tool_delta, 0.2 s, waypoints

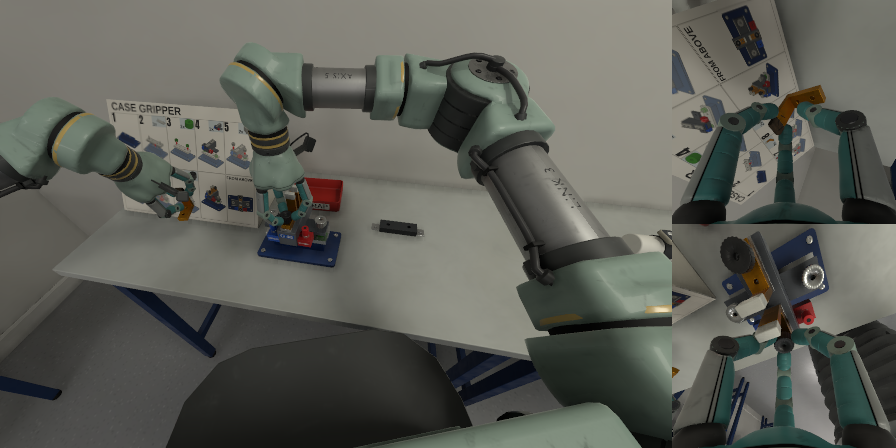R -102 345 357, 0 100 0, 42 0 -91, 21, tips 0 -18 146, 16 9 146, -16 9 146. L -356 356 429, -3 85 53, 5 53 -85, 24, tips 0 26 147, 16 -7 148, -16 -7 148. Base. Camera 504, 0 72 69, 100 0 0

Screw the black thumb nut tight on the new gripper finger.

R500500499500500469502t500498500i501501500m499501500 L500500500500500500485t500500500i492501497m508501497 B500500500
